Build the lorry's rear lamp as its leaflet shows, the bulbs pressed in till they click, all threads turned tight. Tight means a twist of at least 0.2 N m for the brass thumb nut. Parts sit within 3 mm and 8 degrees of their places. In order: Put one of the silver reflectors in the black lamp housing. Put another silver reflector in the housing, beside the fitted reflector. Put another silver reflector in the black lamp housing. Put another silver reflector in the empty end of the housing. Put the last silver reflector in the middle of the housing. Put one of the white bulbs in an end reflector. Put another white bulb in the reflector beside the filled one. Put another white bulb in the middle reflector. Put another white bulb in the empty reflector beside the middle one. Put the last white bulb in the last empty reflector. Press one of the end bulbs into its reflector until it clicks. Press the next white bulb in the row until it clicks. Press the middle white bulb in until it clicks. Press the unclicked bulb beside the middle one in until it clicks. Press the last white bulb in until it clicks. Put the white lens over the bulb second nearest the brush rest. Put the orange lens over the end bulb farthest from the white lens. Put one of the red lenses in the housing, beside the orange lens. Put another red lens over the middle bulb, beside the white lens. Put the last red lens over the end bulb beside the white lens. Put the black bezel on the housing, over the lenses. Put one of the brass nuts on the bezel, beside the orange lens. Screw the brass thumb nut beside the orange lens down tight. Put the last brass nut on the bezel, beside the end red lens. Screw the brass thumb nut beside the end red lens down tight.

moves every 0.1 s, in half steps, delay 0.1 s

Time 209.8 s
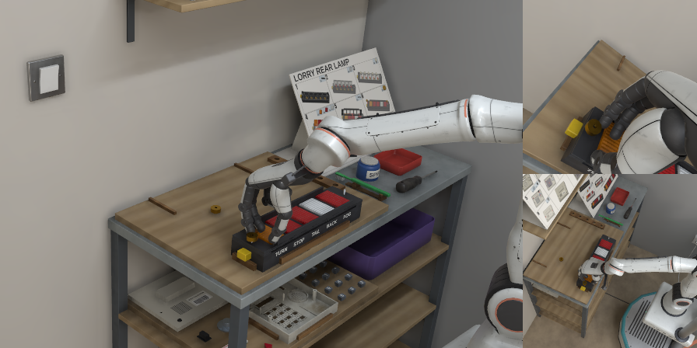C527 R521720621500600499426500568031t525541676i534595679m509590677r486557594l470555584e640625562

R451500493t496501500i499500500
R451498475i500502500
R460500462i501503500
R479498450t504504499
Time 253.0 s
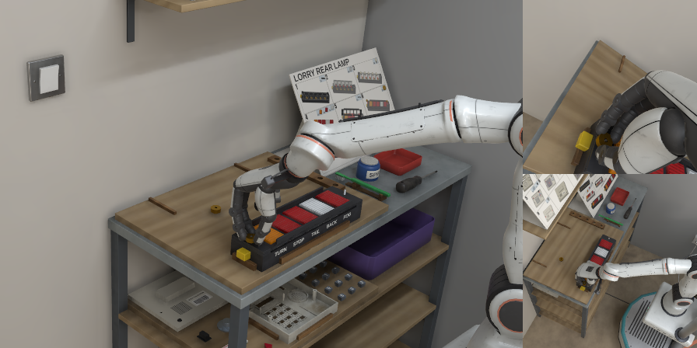C527 R514721617500600499434501575013t520550676i535584678m508584677r486561579l469560572e634625564

R502496500500538500500t510528490i496486495m500485494
R502496500502528500500i496486495m499484493
Rt513528490m499482492
R504498502500504498500
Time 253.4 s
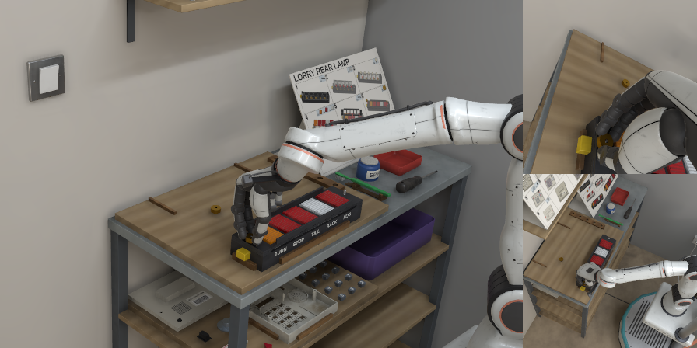C527 R514721617499600500454500589013t517550676i535583678m509586678r486561579l469560572e630626564

hold
Rt514526491i496488496m499484493
R504498502500500500500t507512497i498494498m499492497
R504498502500494500500t499500500i500500499m500499500
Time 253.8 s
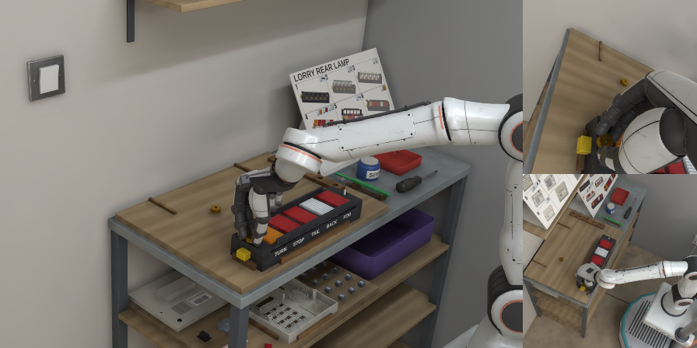C527 R514721617500600500455500589013t518550676i535583678m509586678r486561579l469560572e629626564

R504498502500488500500t500499500i500501500m500501500
R504498502500482500500t501499500i500502500m500502500
R504498502498474500500t501499500i500502500m500502500
R506496501498468500500t500498500i500503500m500503500
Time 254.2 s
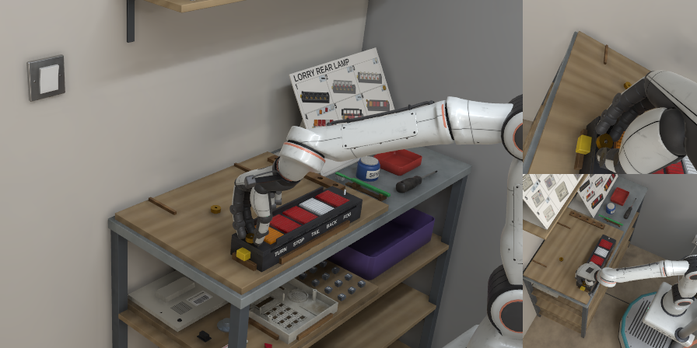C527 R514721617501600500447500585018t517548677i536585678m508588679r486561579l469560572e631626564

R504494502500466500500t502494500i499506500m500504500r500500504l500499502
R504494502500464502500t503495500i499506500m500502499r500497508l501497508
R504496502500464502500i498503500r500498505l501498505
R504496502500464502500t502499500i499500500r500497507l501498507
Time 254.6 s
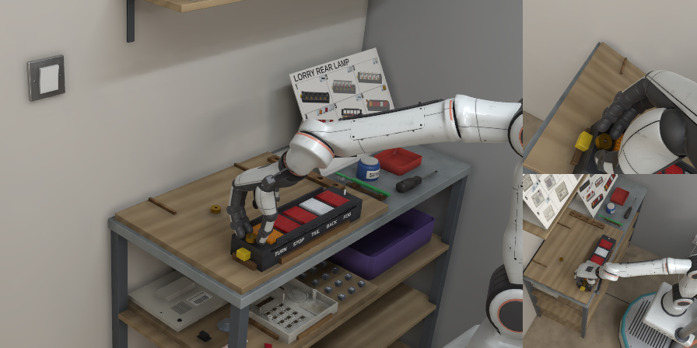C527 R514720617501600500427501569028t519543677i535591678m508592678r486560584l469558575e634625564

R502496502498464502500r500498506l501499506
R502498502498466500500r500499506
R502498504500466500500
R502498502498464502500r500500502l500500501
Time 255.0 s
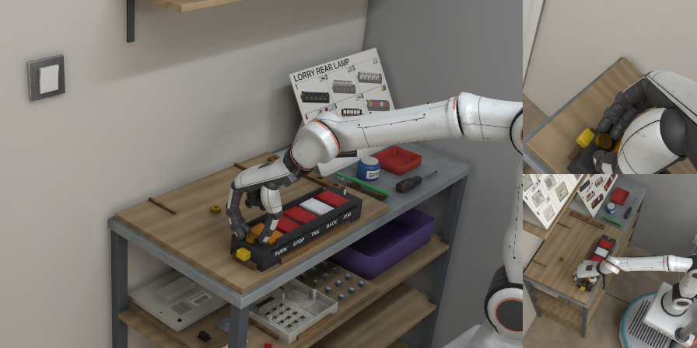C527 R515720617501600500412501547028t521542676i534591678m508591678r486557592l470556583e635625564

R500498502498464502500
R500500502498464502500
R502502502498466502500
R502502502498466502500
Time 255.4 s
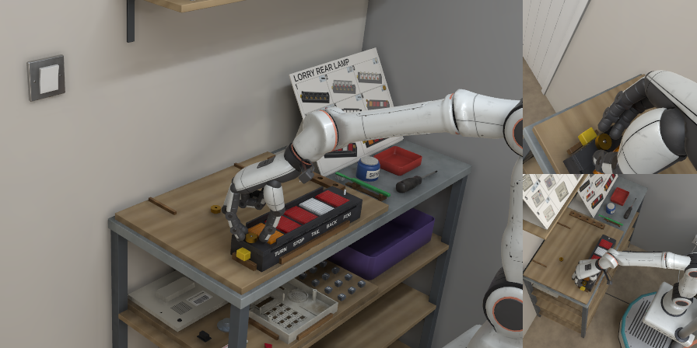C527 R514721618501600500402501518028t521542676i534591678m508591678r486557594l469556584e633626567

R502502502498474500500
R502502502500488500500
hold
hold
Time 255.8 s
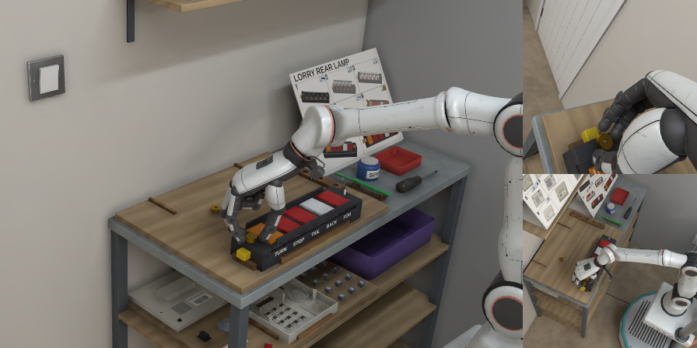C527 R514721618501600500400501503027t523543676i534591678m508591678r486557594l469556584e631626569

R502500502
R500500502t498498500
hold
Rt497498501
Rt497498501
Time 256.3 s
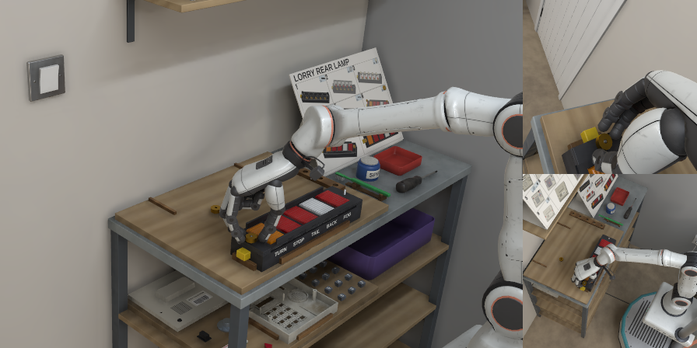C527 R514721618501600500400501503027t522543677i534591678m508591678r486557594l469556584e630626569

hold
Rt498501500i500498500m500498500
Rt499505500i500492500m500492500
Ri500489500m500489500
Rt499505500i500495500m500495500
Rt500502499i499498499m500500499
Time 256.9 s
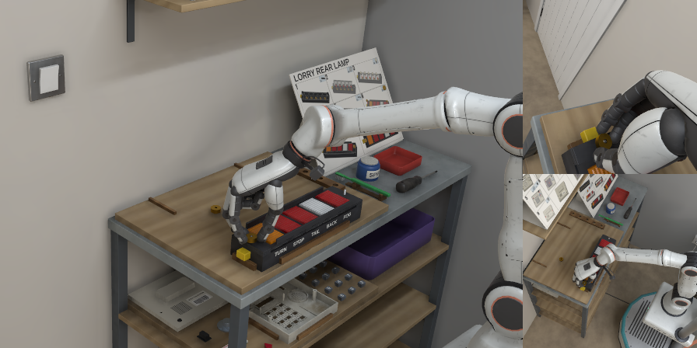C527 R514721618501600500400501503017t522546677i535585679m509584678r486557594l469556584e630626569

Rt501513496i498493497m500496497r500500498l501500498
Rt502524491i497487495m500489495r500500496l501501496
Rt503532488i497482494m499485494r500500496
R502498502m499486494r500500496l501501496
Rt504531488r500500496l501501497
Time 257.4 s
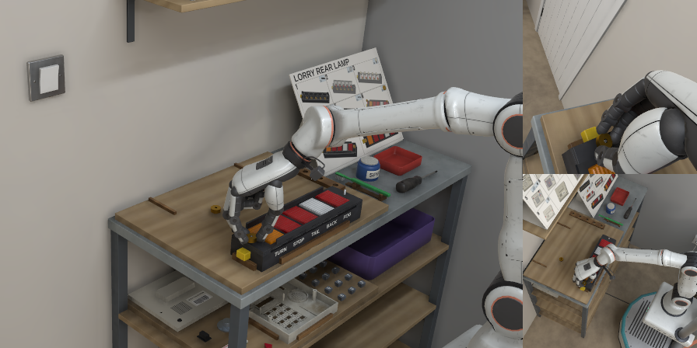C527 R514721618501600500400501503013t521549676i535584678m508583677r486557590l470557581e630626569

Rr500501496l500501497
Rr500501496l500501497
hold
Rr499501496l500501497
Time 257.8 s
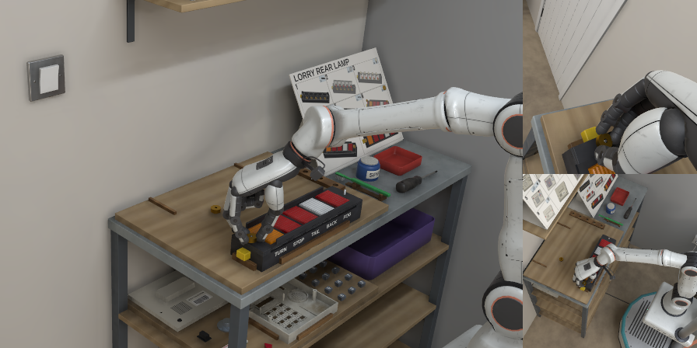C527 R514721618501600500400501503013t521549676i535584678m508583677r486558584l470558576e630626569

R502498502500504500500
R502496502500518500500t504529489i496484494r499501497l500501497
R504496500500530500500
R504496500500536500500r500502498l500500499
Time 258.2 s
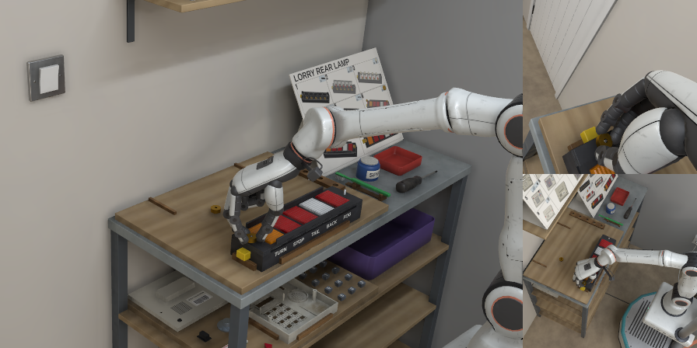C527 R514721618501600499401501514013t520549676i535584678m508583678r486559580l469560573e632626567

R504496502500536500500
R504496502502536500500
R504496502502536500500t510528490m500484493r500501500
R504496502502536500500
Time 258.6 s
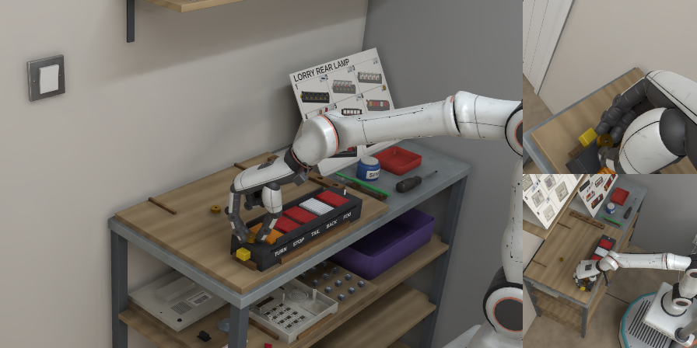C527 R514721618500600499407501537013t516550675i535583678m508586678r486560579l469559572e634625565

R504496502502536500500
R504496500500538498500t513528490i496485494
R502496496500536498500t513527490m499489494
R502496496502536498500m499490495
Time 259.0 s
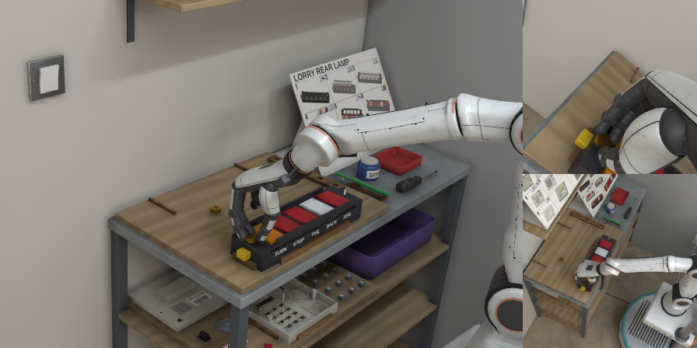C527 R515721618500600499421501561011t516550675i535584678m509581677r486561580l469559572e635625564

R502496498502538500500t515526491
R500496498502536500500i495483494
R500496498500536498500t517527491
R502498498500536498500
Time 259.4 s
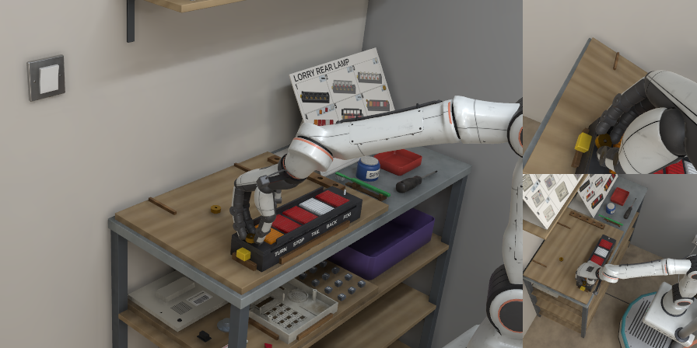C527 R514721618500600499440500580013t520550676i535584678m508583677r486561580l469559572e633625564

R502498500502532498500i496484494m500486494
R502498502502520500500
hold
hold
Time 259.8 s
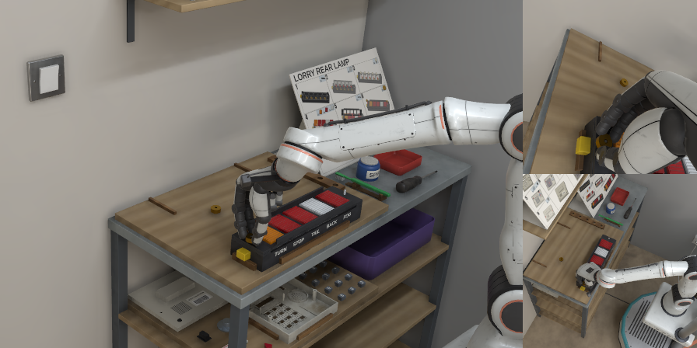C527 R514721617500600500455500589014t519549676i535584678m509585678r486561580l469559572e630626564

R504498500500496498500t512524492i496486495m499486494
R504498500500492498500t506511497i498494498m499494498
R504498502500486500500t500499500i500500499m501500500
R504498502500482502500t500499500i500501500m500501500
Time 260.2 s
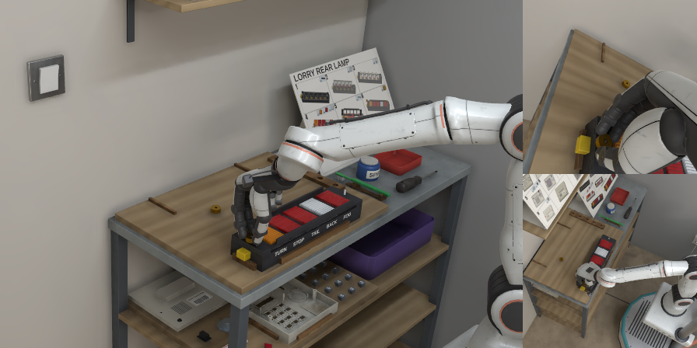C527 R514721617501600500450501587015t519549676i535585678m509585678r486561580l469559572e630626564

R504496502500478502500t500499500i500501500m500502500
R504492500500478500500t500499500i500501500m500503500
R504488502500478500500t500496500i500503500m500504500
R502486502500480500500t501492500i499508500m500507500r500499502l501497504
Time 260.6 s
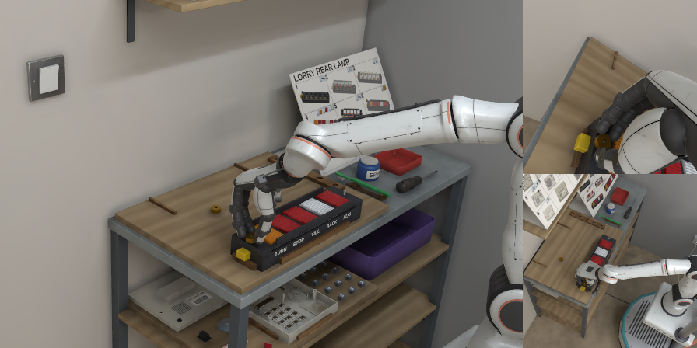C527 R514720618501600500436500577020t519546676i535587678m509588678r486561580l469559572e633625564

R502490500500488502500i499507500r500497509l500498504
Ri499503500m500503500r500498506l501498508
Rt501499500l501499506
R502498502498500500500r500500503l501500504
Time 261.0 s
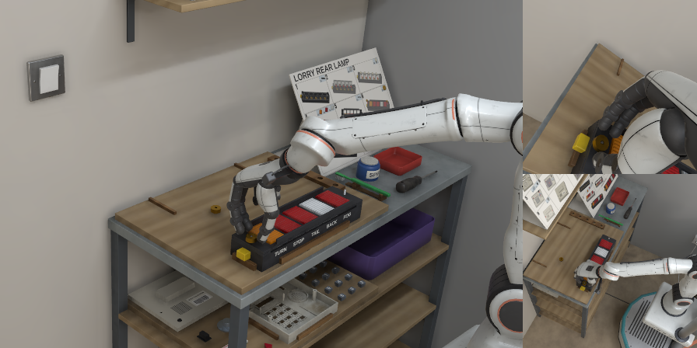C527 R514719618500600500431500572034t520539676i534594678m509594678r486558587l469556579e635625563

Rl500500502
Rr500500503l500500503
R502494500r500500503
R504474502r500500503
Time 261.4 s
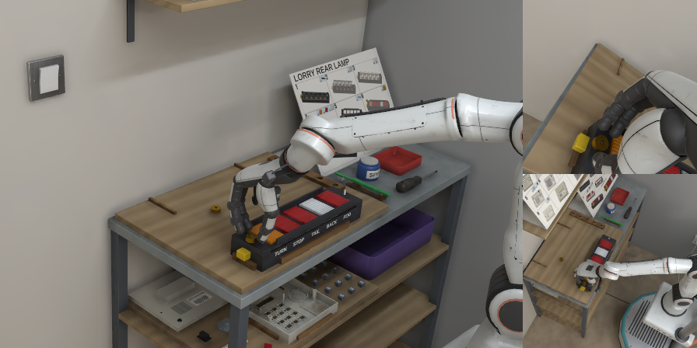C527 R514718618500600500431501572034t521539676i534594678m509594678r486558590l469556583e635625564

R501454510l501499501
R490462537r500499502
R474488565500498498500
R466510584498496498500
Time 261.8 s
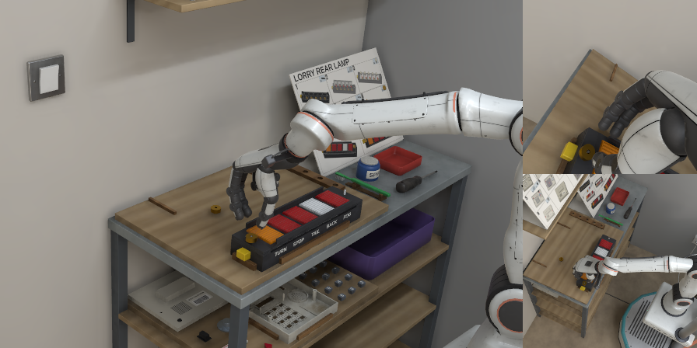C527 R513712623500600500430501572034t521539676i534594678m509594678r486557593l470555585e634625564

R465522590
R465526592500498502500
R463526594502498502500
R463526592502498502500
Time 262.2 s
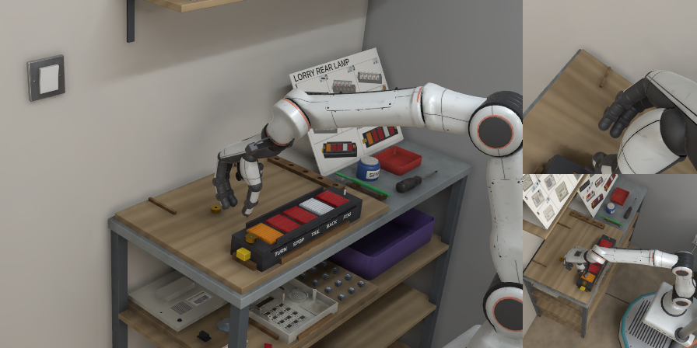C527 R504716643502600498428503570034t521539676i534594678m509594678r486557594l470555585e621629573

R465526590502498502500
R465526590502496502500
R467526588
R475530569
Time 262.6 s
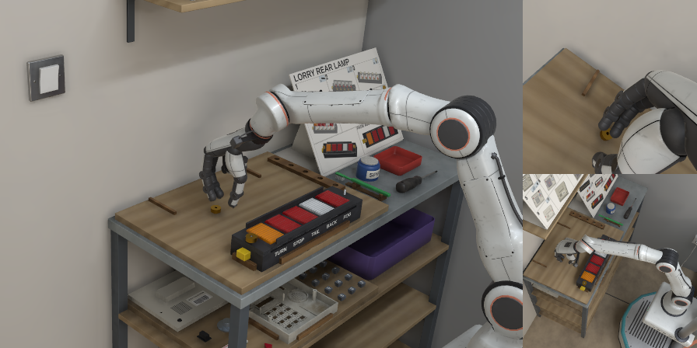C527 R496722662503600498427504568034t521539676i534594678m509594678r486557594l470555585e607636585

R484528544502500504500
R492518521
R499504506
R502498500502500502500
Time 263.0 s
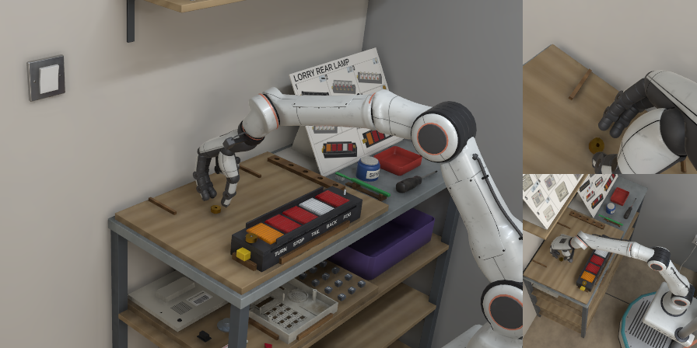C527 R492728671502600498426503568034t521539676i534594678m509594678r486557594l470555585e601642592

hold
R502500500
R502514500
R502528498502500502500
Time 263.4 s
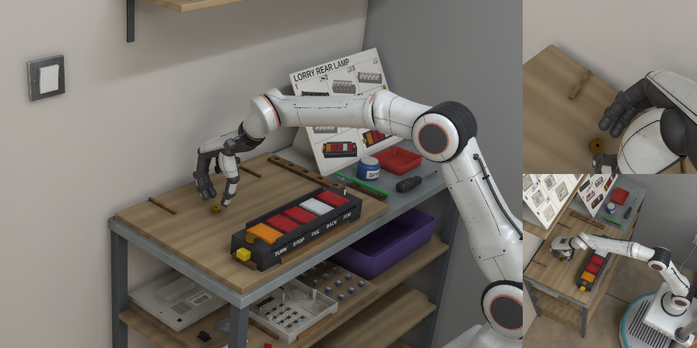C527 R492728671502600499426502568034t521539676i534594678m509594678r486557594l470555585e601642592

R502532498
R502522498
R502512500
hold
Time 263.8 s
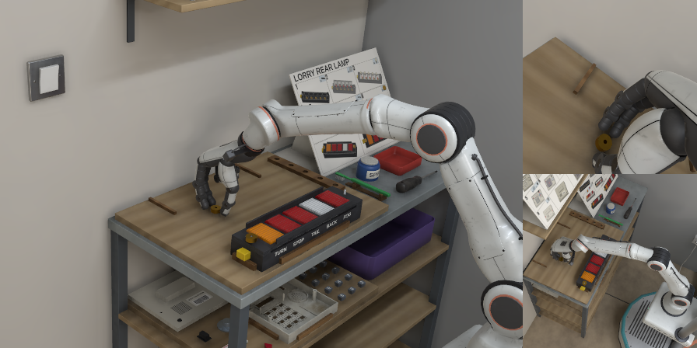C527 R492734671501600499426501568034t521539676i534594678m509594678r486557594l470555585e600643592

hold
Rt500502500i500496499m500496499
Rt500508500i500490499m500491499
Rt500511500i500488500m500488500
Rt500502500i500501500m499500500
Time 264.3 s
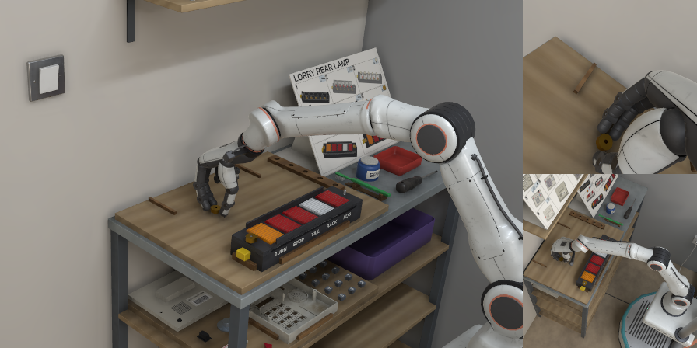C527 R492734671501600499426501568023t521543677i534586678m509587678r486557594l470555585e600643592

Rt501504498i499500499m500499499r500500498l500501498
Rt501506498i499499499r500500496l501500496
Rr500500496l501501496
Rm500498499r500500496l501501496
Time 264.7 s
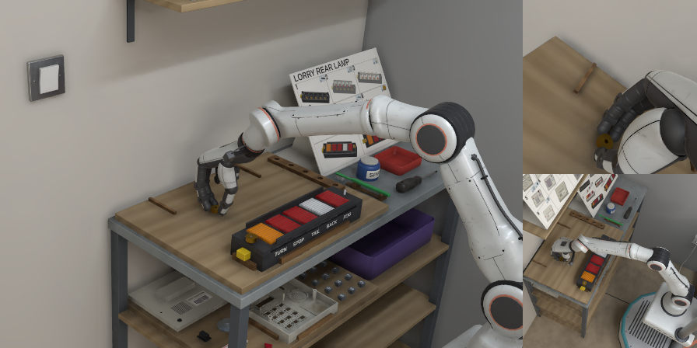C527 R492735671501600499426501568018t521547676i534586678m509586677r486557591l470556582e600643592

Rr500500496l501501496
Ri500497499r500501496
Rr500501496l500501497
R502496500
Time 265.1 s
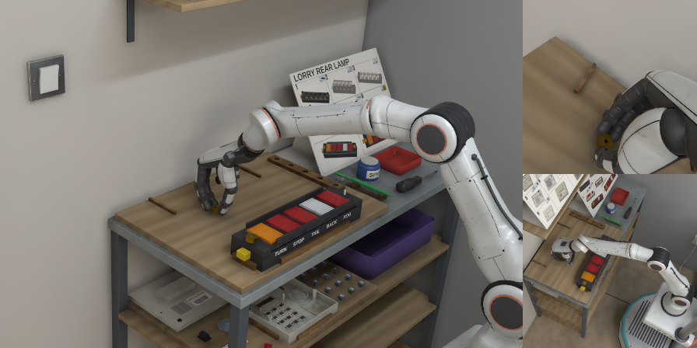C527 R492735671501600500426501568017t521547676i534585678m509586677r486557586l470557577e600643592

R502484500r499501497l500501498
R508472501
R528462503500496500500
R551460507500494500500r500502499l500500499
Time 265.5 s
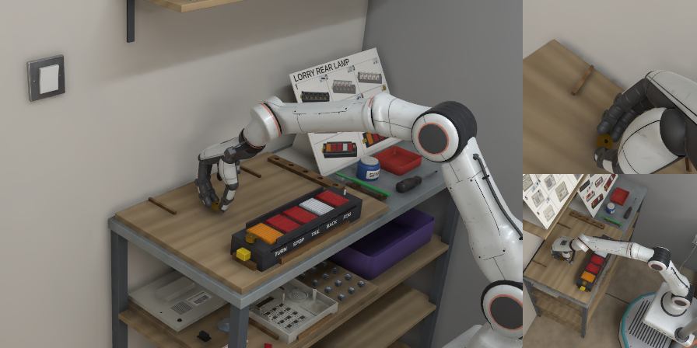C527 R494731671501600500426501567017t521547676i534585677m509586677r486558582l469558575e601642592

R578466512500492500500
R596472515498490500500
R602474516498488500500
R602474516498488500500
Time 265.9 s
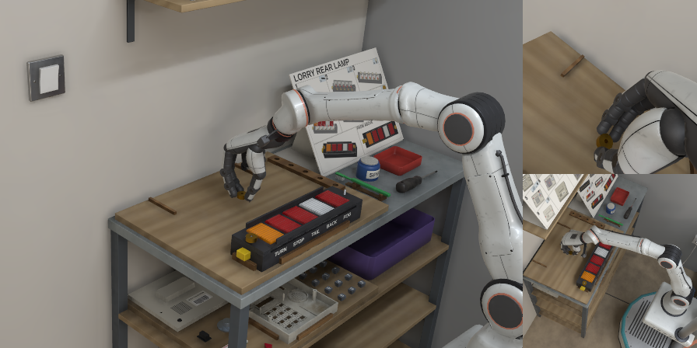C527 R511724673500600500422500562017t521547676i534585677m509586677r486560582l469558574e612636589

R604474516498488498500
R606474516498488498500
R602476514500488498500
R602476514500488498500
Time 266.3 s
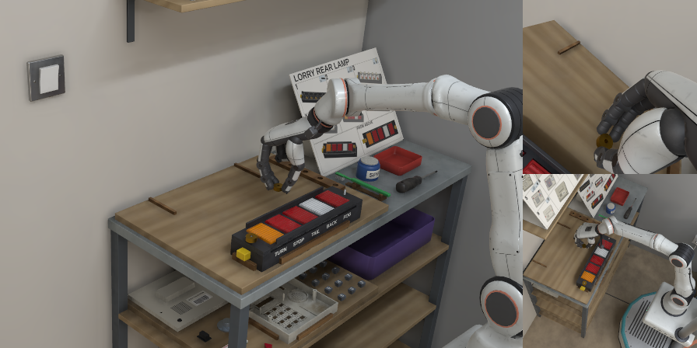C527 R533719677500600500416500554017t521547676i534585677m509586677r486560582l469558574e624630584

R602474514498488498500
R604474516498488498500
R602476514498490498500
R598478514498490496500
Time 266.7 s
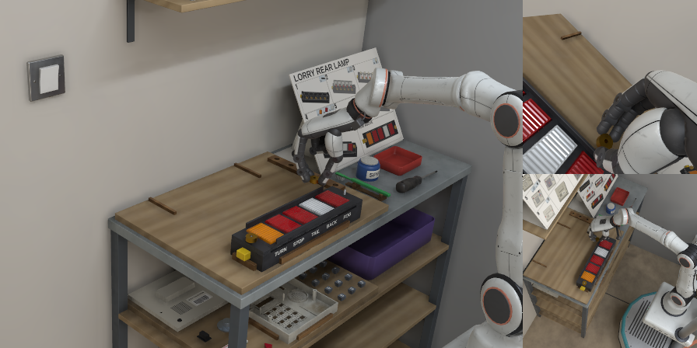C527 R557713680499600500411499546017t521547676i534585677m509586677r486560582l469558574e635627578

R580490512498490496500
R557504508
R528506503498496498500
R510502501
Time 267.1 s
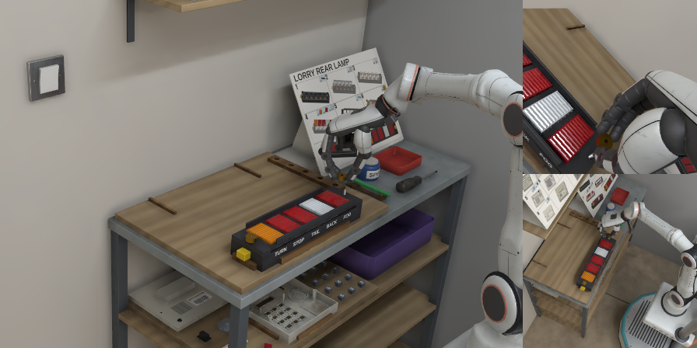C527 R570712682500600500409500542017t521547676i534585677m509586677r486560582l469558574e637627578

hold
hold
hold
hold
hold
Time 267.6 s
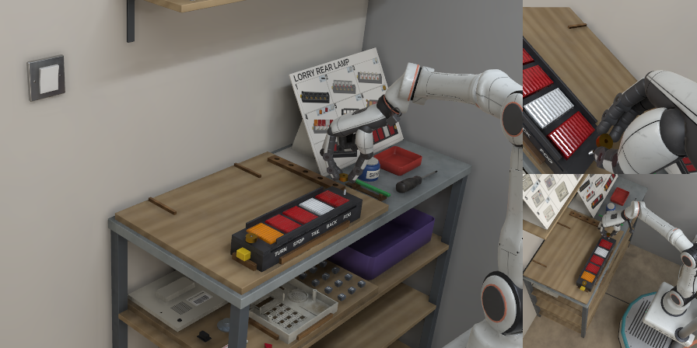C527 R570712682501600499409501541017t521547676i534585677m509586677r486560582l469558574e637627578

R500498498
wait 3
R510514495502502500500
R515528492
R511526493
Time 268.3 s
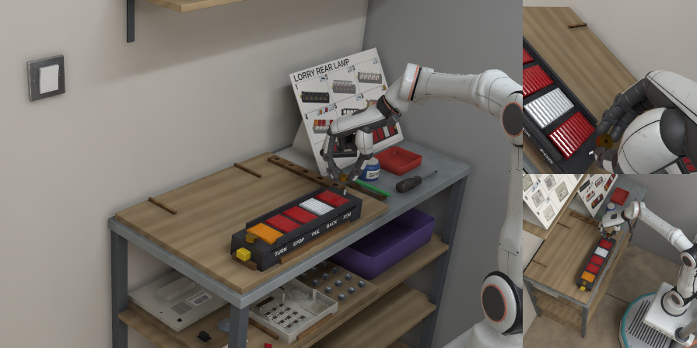C527 R571714682501600500409501541017t521547676i534585677m509586677r486560582l469558574e637627578

R504512498502500500500
hold
R502502498
R502504498
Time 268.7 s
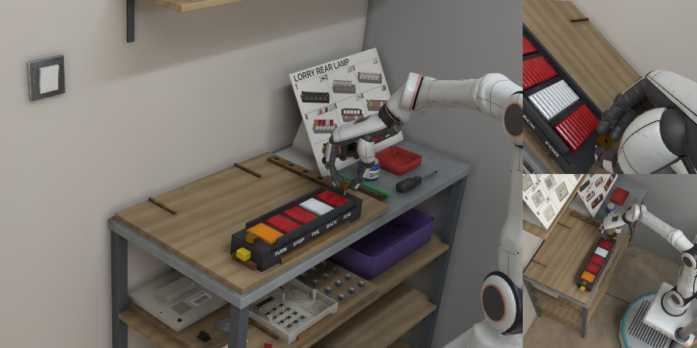C527 R572717681501600501409500542017t521547676i534585677m509586677r486560582l469558574e638627577

R502504498
R500502498
R500502500
hold
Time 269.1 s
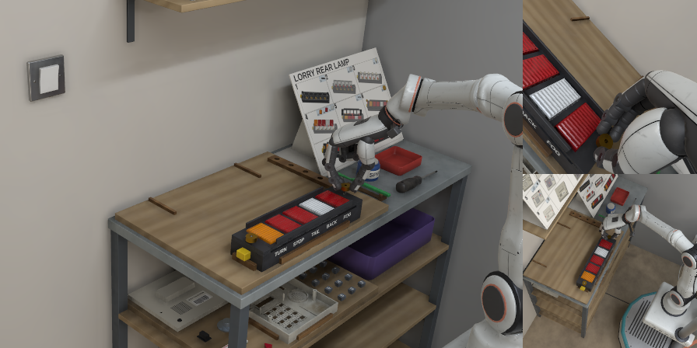C527 R572719681501600501409500542017t521547676i534585677m509586677r486560582l469558574e638627577

hold
R502498498
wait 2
R502502500498500502500
R502506500496502504500
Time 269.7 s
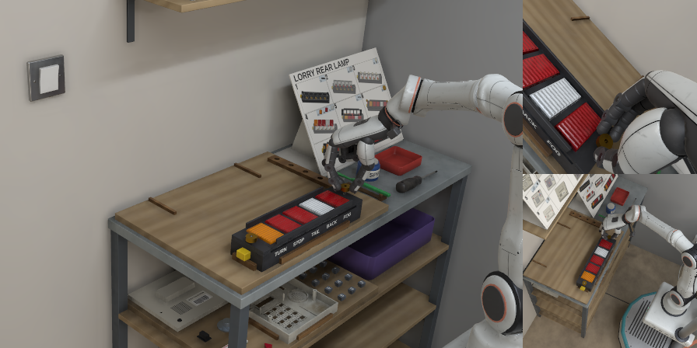C527 R572719681501600501409500542017t521547676i534585677m509586677r486560582l469558574e638627578

R502506500498516504500
R502504500500530502500
R500500498500536500500
R500500498500536498500
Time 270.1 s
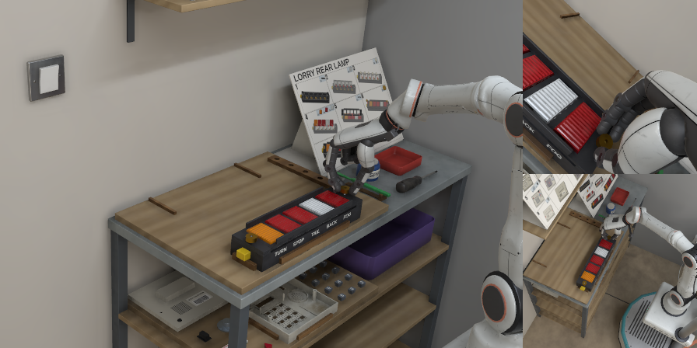C527 R572720681498600499415499552017t521547676i534585677m509585677r486560582l469558574e638626576

R500500498502536498500
R500500498502534500500
R500498498502520500500
hold
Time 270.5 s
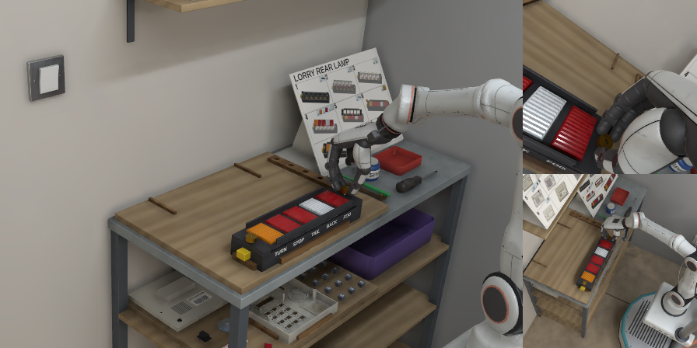C527 R572720681499600499432500573017t521547676i534585677m509585677r486560582l469558574e639625571

hold
R502500498500500500500t501503499i499499500m500499500
Rt500501500i500499500
Rt500499500i500501500m500501500
Rt500498500m500501500
Rt500498500i500502500m500502500
Rt500497500i500503500m500503500
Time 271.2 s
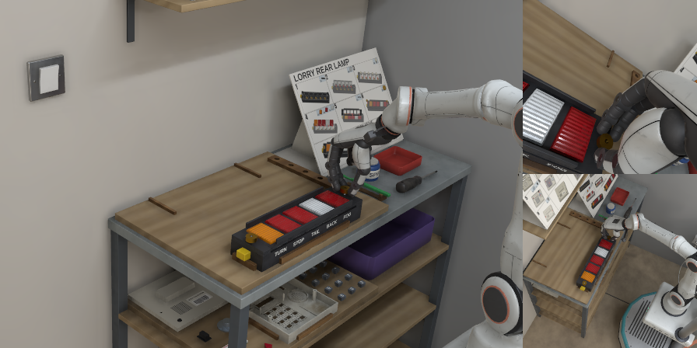C527 R572721681499600500434500575021t520545676i534587678m509587677r486560582l469558574e639625570

Ri500503500m500503500
R500498500i500503500m500503500r500499502l500499502
Rt501498500i500502500r500500505
Ri500502500m500502500r500499505l501497504
